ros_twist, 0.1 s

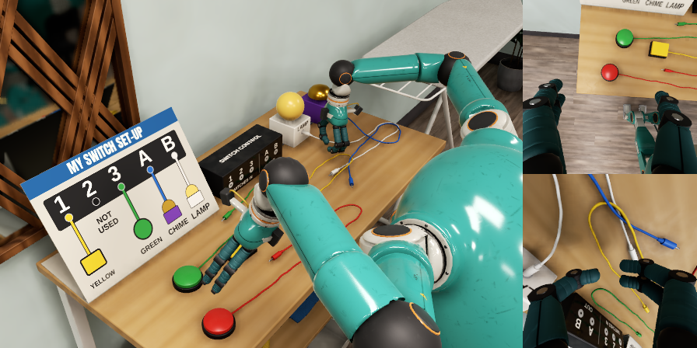R 520 -291 842, 4 9 -100, -88 48 0, 24, tips 0 -21 129, 12 20 130, -12 20 130. L 327 351 1024, 39 1 -92, 1 -100 -1, 126, tips 0 75 145, 12 -74 147, -12 -74 147. Base. Camera -132 873 1725, 49 -63 -60, -79 -61 -1

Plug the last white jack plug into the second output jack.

right_twist: {linear: {x: -0.090, y: 0.049, z: -0.015}, angular: {x: 0.02, y: -0.10, z: 1.07}}
right_gripper: {position: 0.024}
right_thumb: {thumb_x: 0.000, thumb_y: 0.000, thumb_z: 0.000}
right_index: {index_x: 0.000, index_y: 0.000, index_z: 0.000}
right_middle: {middle_x: 0.000, middle_y: 0.000, middle_z: 0.000}
left_twist: {linear: {x: 0.000, y: 0.000, z: 0.000}, angular: {x: 0.00, y: 0.00, z: 0.00}}
left_gripper: {position: 0.126}
left_thumb: {thumb_x: 0.000, thumb_y: 0.000, thumb_z: 0.000}
left_index: {index_x: 0.000, index_y: 0.000, index_z: 0.000}
left_middle: {middle_x: 0.000, middle_y: 0.000, middle_z: 0.000}
cmd_vel: {linear: {x: 0.000, y: 0.000}, angular: {z: 0.00}}
